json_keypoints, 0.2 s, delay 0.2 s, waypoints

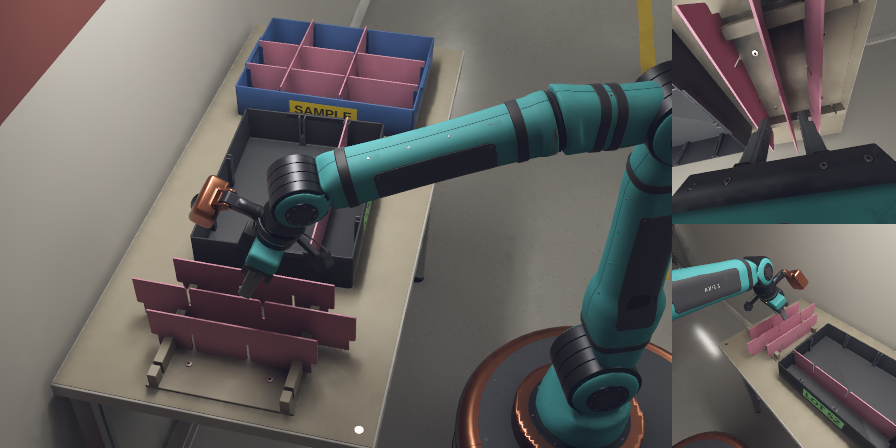R 660 191 133, 38 0 -93, 0 100 0, 38. Camera 315 1070 1155, 16 -70 -69, -97 -23 0
{"arm": {"points": [614.7, 190.4, 244.1, 659.8, 161.7, 132.9, 659.8, 219.8, 133.0]}}

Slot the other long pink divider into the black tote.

{"arm": {"points": [634.7, 195.6, 194.3, 678.9, 166.2, 82.9, 679.7, 224.3, 83.0]}}
